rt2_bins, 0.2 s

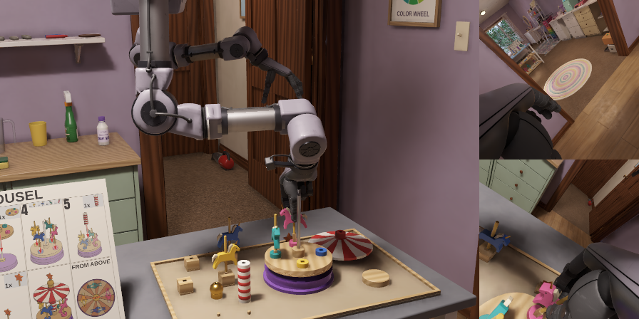R 312 -229 137, 6 -8 -99, -12 99 -9, 6, tips 15 35 124, 21 57 125, 5 55 125, -12 43 56, -28 40 51. L 359 351 311, 7 0 -100, -100 -2 -7, 96, tips 15 12 123, 26 -105 124, 5 -106 125, -16 -106 122, -40 -102 103. Base. Camera 140 -1402 612, 4 96 -28, 100 -5 -2

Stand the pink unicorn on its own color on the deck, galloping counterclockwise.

0 129 126 125 133 133 128 255 128 128 128 128 128 128 128 128 128 128 128 128 128 128 128 128 128 128 128 128 128 0 128 128 128 128 128 128 128 128 128 128 128 128 128 128 128 128 128 128
